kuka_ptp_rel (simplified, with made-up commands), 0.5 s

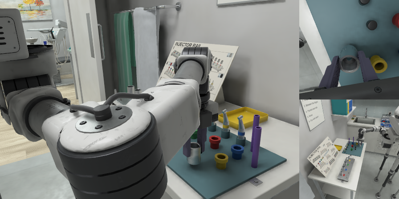R joints 94 93 -82 129 -83 94 -45, 560 -182 52, 0 0 -100, 99 -17 0, 34. Torso joints 610. Base. Camera 155 -544 370, 57 76 -32, 79 -61 -5

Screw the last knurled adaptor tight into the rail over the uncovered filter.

PTP_REL {A1 -16.45, A2 1.75, A3 2.90, A4 -1.46, A5 2.95, A6 1.54, A7 -19.04}
GRIP(24.5)
